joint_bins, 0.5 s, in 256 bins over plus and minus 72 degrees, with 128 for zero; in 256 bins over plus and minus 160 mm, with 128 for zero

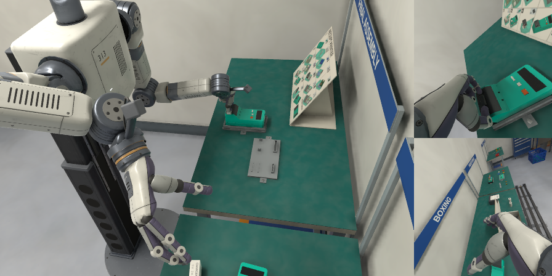R joints 4 130 -10 132 -123 60 4, 491 -462 503, 83 4 -56, -11 -97 -23, 96, tips 15 -12 123, 21 106 124, 4 106 125, -13 107 122, -28 104 102. L joints -6 9 1 110 -29 -104 85, 385 373 78, 0 0 -100, 3 -100 0, 19, tips 17 -24 105, 17 -70 106, 6 -45 63, -10 -43 56, -22 -42 51. Torso joints 848. Camera 618 -739 961, -23 70 -68, 97 22 -9

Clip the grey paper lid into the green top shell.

128 128 128 128 128 128 128 255 128 128 128 128 128 128 128 128 128 128 128 128 128 128 128 128 128 128 130 128 126 127 55 127 129 129 127 127 129 128 128 135 128 129 135 129 130 134 128
